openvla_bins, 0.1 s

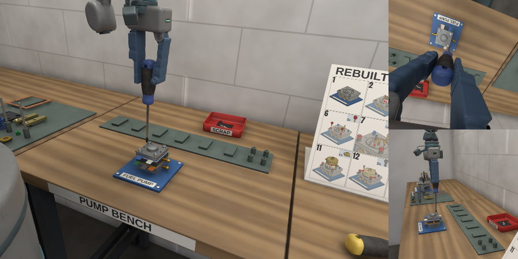R -118 -117 577, -9 89 44, -92 -24 31, 31. Base. Camera 372, 7 -90 -43

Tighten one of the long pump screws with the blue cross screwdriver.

129 128 128 128 128 128 64 128 128 128
